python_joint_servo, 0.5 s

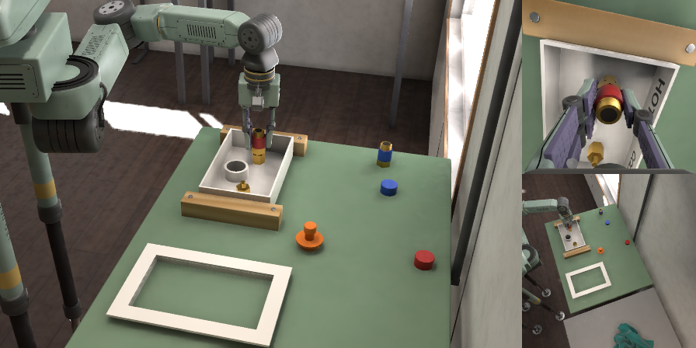R joints -89 96 77 122 78 98 60, 577 186 67, 0 1 -100, 100 -7 0, 29. Torso joints 614. Base. Camera 555 -1062 827, 2 82 -57, 100 -2 1
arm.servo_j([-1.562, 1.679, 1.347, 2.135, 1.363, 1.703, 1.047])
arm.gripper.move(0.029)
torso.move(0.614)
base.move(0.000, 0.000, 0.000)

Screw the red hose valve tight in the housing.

arm.servo_j([-1.560, 1.673, 1.342, 2.133, 1.362, 1.707, 2.230])
arm.gripper.move(0.001)
torso.move(0.613)
